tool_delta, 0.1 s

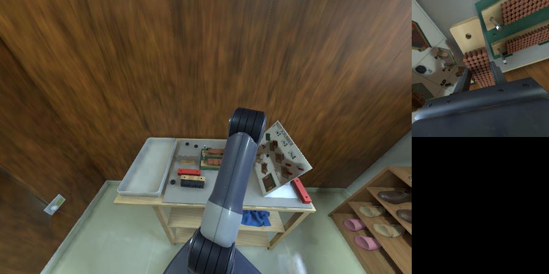R 252 600 677, 6 94 34, -99 0 16, 45. Base. Camera 1566, 0 61 79, 100 0 0

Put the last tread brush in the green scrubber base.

R500514478492500478490 B500500500
